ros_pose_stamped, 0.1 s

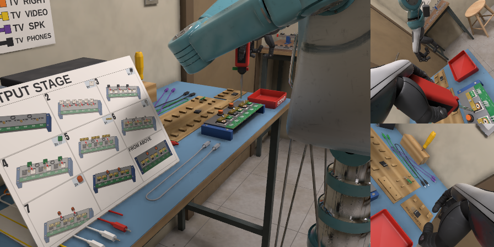R 478 -334 157, 0 0 -100, 94 35 0, 14, tips 17 26 107, 18 68 107, 6 44 74. L 413 -115 220, 16 0 -99, -40 91 -6, 35, tips 14 -16 124, 19 -66 126, 5 -67 126. Base. Camera -214 893 453, 61 -70 -37, -76 -65 -1
right_pose: {position: {x: 0.4776, y: -0.3336, z: 0.1571}, orientation: {x: -0.571, y: -0.821, z: 0.000, w: 0.002}}
right_gripper: {position: 0.0143}
right_thumb: {thumb_x: 0.0173, thumb_y: 0.0263, thumb_z: 0.1065}
right_index: {index_x: 0.0176, index_y: 0.0677, index_z: 0.1074}
right_middle: {middle_x: 0.0061, middle_y: 0.0436, middle_z: 0.0742}
left_pose: {position: {x: 0.4131, y: -0.1152, z: 0.2203}, orientation: {x: -0.207, y: 0.975, z: -0.016, w: 0.077}}
left_gripper: {position: 0.0353}
left_thumb: {thumb_x: 0.0144, thumb_y: -0.0162, thumb_z: 0.1239}
left_index: {index_x: 0.0194, index_y: -0.0664, index_z: 0.1258}
left_middle: {middle_x: 0.0047, middle_y: -0.0666, middle_z: 0.1259}
base: {forward: 0.0000, left: 0.0000, turn_left: 0.000}

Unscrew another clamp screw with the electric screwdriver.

right_pose: {position: {x: 0.4774, y: -0.3331, z: 0.1570}, orientation: {x: -0.571, y: -0.821, z: 0.000, w: 0.002}}
right_gripper: {position: 0.0145}
right_thumb: {thumb_x: 0.0167, thumb_y: 0.0266, thumb_z: 0.1062}
right_index: {index_x: 0.0176, index_y: 0.0678, index_z: 0.1073}
right_middle: {middle_x: 0.0061, middle_y: 0.0436, middle_z: 0.0735}
left_pose: {position: {x: 0.4065, y: -0.0800, z: 0.2153}, orientation: {x: -0.207, y: 0.975, z: -0.015, w: 0.077}}
left_gripper: {position: 0.0202}
left_thumb: {thumb_x: 0.0185, thumb_y: -0.0560, thumb_z: 0.1110}
left_index: {index_x: 0.0200, index_y: -0.0361, index_z: 0.1127}
left_middle: {middle_x: 0.0051, middle_y: -0.0494, middle_z: 0.1186}
base: {forward: -0.0001, left: 0.0000, turn_left: 0.000}
